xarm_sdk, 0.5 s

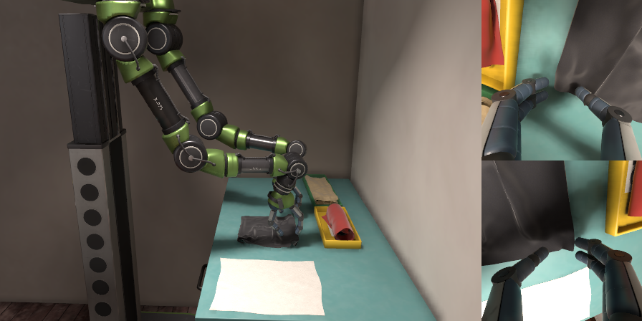R 559 -102 858, 25 -3 -97, 96 -7 25, 40, tips 0 -29 145, 12 28 147, -12 28 147. L 569 106 855, 18 5 -98, -95 -25 -19, 40, tips 0 30 146, 12 -28 146, -12 -28 146. Base. Camera 469 -1394 1491, -6 96 -28, 100 6 -1
right.set_servo_cartesian([559.4, -102.5, 857.7, 165.2, 0.4, 85.7])
right.set_gripper_position(271)
right.move_thumb(0.0, -29.1, 145.2)
right.move_index(11.5, 28.1, 146.6)
right.move_middle(-11.5, 28.4, 146.6)
left.set_servo_cartesian([568.6, 105.8, 854.9, -169.3, 0.1, -75.3])
left.set_gripper_position(272)
left.move_thumb(0.0, 29.6, 145.6)
left.move_index(11.5, -27.7, 146.3)
left.move_middle(-11.5, -27.9, 146.3)
base.move(0.0, 0.0, 0.0)

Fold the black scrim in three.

right.set_servo_cartesian([492.2, -92.6, 863.7, 158.9, 0.4, 75.1])
right.set_gripper_position(273)
right.move_index(11.5, 28.8, 146.4)
right.move_middle(-11.5, 28.8, 146.9)
left.set_servo_cartesian([583.3, 127.3, 861.0, -168.4, 0.2, -54.6])
left.set_gripper_position(275)
left.move_thumb(0.0, 29.5, 145.7)
left.move_index(11.5, -27.8, 146.3)
left.move_middle(-11.5, -28.0, 146.2)
